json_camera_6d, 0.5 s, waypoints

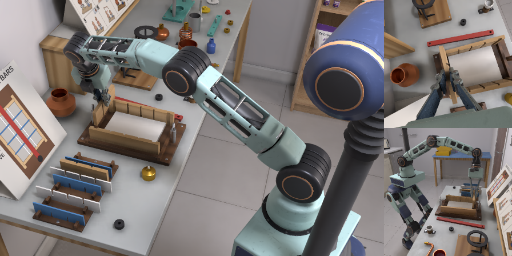R -290 -92 1452, 5 45 89, 96 22 -16, 11. Base. Camera 1807, 6 -74 -67
{"arm": {"position": [-0.290, -0.092, 1.452], "rotation": [0.266, -0.869, 0.418, 0.963, 0.216, -0.163], "gripper": 0.011}, "base": [0.000, 0.000, 0.000]}

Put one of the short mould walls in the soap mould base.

{"arm": {"position": [-0.291, -0.084, 1.457], "rotation": [0.269, -0.868, 0.418, 0.961, 0.212, -0.178], "gripper": 0.000}, "base": [0.000, 0.000, 0.000]}
